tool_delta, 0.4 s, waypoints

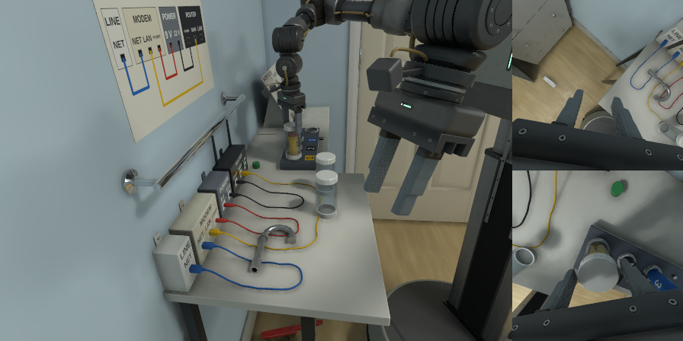R 90 374 1050, 0 100 0, -44 0 90, 69. L 141 216 331, -31 95 -9, -28 0 96, 46. Camera 528, -5 45 89, 99 10 0

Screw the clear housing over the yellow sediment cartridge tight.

R500500500500501392500 L500500500
